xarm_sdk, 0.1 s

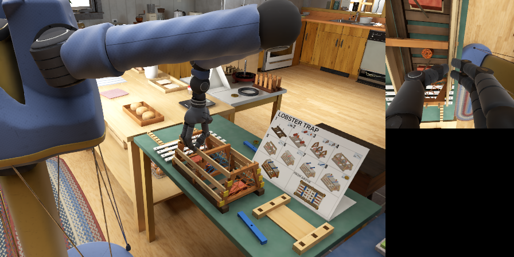R 528 -145 954, -7 -3 -100, -98 -19 8, 1, tips 0 -12 176, 15 11 178, -15 11 178. Camera 96 -1127 1575, 35 82 -45, 92 -39 1
arm.set_servo_cartesian([528.3, -145.3, 953.7, 175.7, -0.9, -79.1])
arm.set_gripper_position(4)
arm.move_thumb(0.0, -12.2, 175.9)
arm.move_index(15.2, 11.1, 177.7)
arm.move_middle(-15.2, 11.0, 177.8)

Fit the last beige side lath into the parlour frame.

arm.set_servo_cartesian([529.6, -144.7, 948.4, 175.7, -1.3, -79.1])
arm.set_gripper_position(0)
arm.move_thumb(0.0, 10.7, 163.6)
arm.move_index(15.2, -6.9, 169.7)
arm.move_middle(-15.2, -7.6, 169.3)
